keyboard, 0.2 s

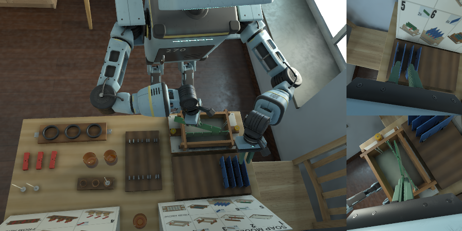R 219 982 471, 38 92 -9, -23 0 -97, 2. L 407 972 306, 5 90 -42, -100 1 -9, 22. Base. Camera 1914, 10 88 46, 99 -11 0

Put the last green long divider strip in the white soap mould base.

R> d24 f2 w16 q8 x2
